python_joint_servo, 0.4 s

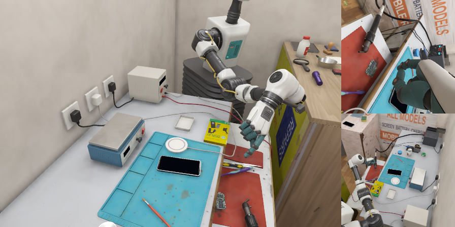R joints 73 3 56 -42 -100 14, 644 -386 193, -38 -35 -86, 74 -67 -5, 0, tips 33 78 94, 29 110 121, 6 40 64, -10 38 59, -22 37 54. Torso joints 181. Camera 1041 -865 676, -74 38 -55, 45 89 1
arm.servo_j([1.274, 0.055, 0.980, -0.734, -1.750, 0.243])
arm.gripper.move(0.000)
arm.move_thumb(0.033, 0.078, 0.094)
arm.move_index(0.029, 0.110, 0.121)
arm.move_middle(0.006, 0.040, 0.064)
arm.move_ring(-0.010, 0.038, 0.059)
arm.move_little(-0.022, 0.037, 0.054)
torso.move(0.181)

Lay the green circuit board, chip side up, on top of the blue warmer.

arm.servo_j([1.314, 0.060, 1.098, -0.741, -1.813, 0.186])
arm.move_thumb(0.033, 0.078, 0.095)
arm.move_middle(0.006, 0.040, 0.065)
arm.move_little(-0.022, 0.037, 0.055)
torso.move(0.138)
